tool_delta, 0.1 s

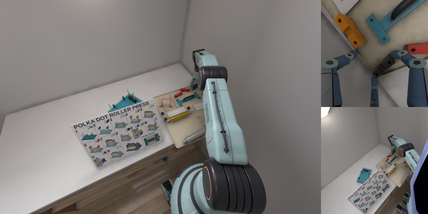R 302 698 702, 22 97 -11, -71 24 66, 89, tips 0 -53 146, 46 27 147, -45 26 147. Base. Head -26 54. Camera 732, 0 81 58, 100 0 0

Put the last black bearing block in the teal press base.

R500500500500500500493t500501500i493496500m507496500 B500500500
